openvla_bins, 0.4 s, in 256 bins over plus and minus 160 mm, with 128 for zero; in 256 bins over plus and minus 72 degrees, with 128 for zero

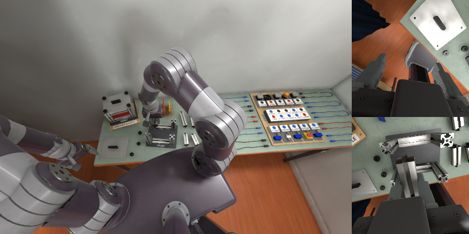R -116 22 760, 1 50 87, 100 1 -1, 29. L -440 204 654, -1 49 87, 79 -53 31, 94. Base. Camera 887, 0 -50 -87

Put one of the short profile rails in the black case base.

92 150 158 128 131 132 55 128 128 128 128 128 128 255 128 128 128
